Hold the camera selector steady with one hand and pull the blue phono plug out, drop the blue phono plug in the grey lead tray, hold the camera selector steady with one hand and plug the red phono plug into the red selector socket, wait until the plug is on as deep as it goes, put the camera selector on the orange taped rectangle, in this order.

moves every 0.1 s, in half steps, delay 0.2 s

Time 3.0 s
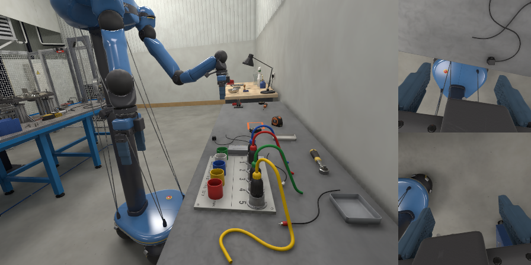C518 R441564404500600500483500401094e416520479 L532550568500600500483500401094e466517605

hold
B502498499
B506494495
B512488490
B518483486
R504506493 B523477482
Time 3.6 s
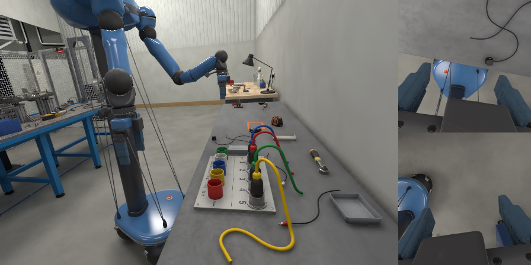C518 R440564400500600499481499402094e416520475 L534550562500600499481500402094e468517601

B527473478
B530470476
B532469475
L498498501 B532468474
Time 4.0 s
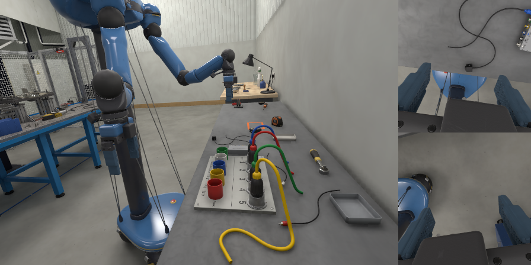C518 R438565384500600500475500403094e419520461 L542551540500600500475500403094e479517583

B531469474
B529471476
B526474479
B523477482
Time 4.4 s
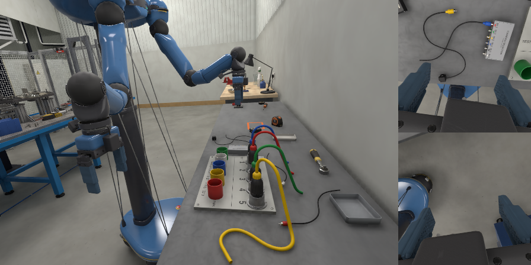C518 R434565365500600500468500405094e420520443 L549551512500600500468500405094e489517560

B518482485
B512488490
B506494495
hold
